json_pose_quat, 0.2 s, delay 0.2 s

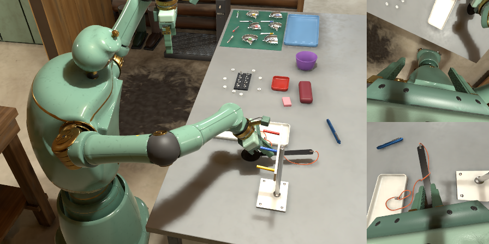R 722 -99 60, 64 5 -76, 5 -100 -1, 16. L 399 102 375, 0 0 -100, 0 -100 0, 110. Camera 581 -1082 1051, -11 75 -65, 99 8 -8
{"right": {"position": [0.722, -0.099, 0.060], "rotation": [0.016, -0.939, -0.023, -0.343], "gripper": 0.016}, "left": {"position": [0.399, 0.102, 0.375], "rotation": [0.000, 1.000, 0.001, -0.001], "gripper": 0.110}}

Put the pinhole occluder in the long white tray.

{"right": {"position": [0.682, -0.017, 0.073], "rotation": [-0.002, -0.939, 0.018, -0.342], "gripper": 0.000}, "left": {"position": [0.399, 0.103, 0.375], "rotation": [0.001, 1.000, 0.001, -0.001]}}
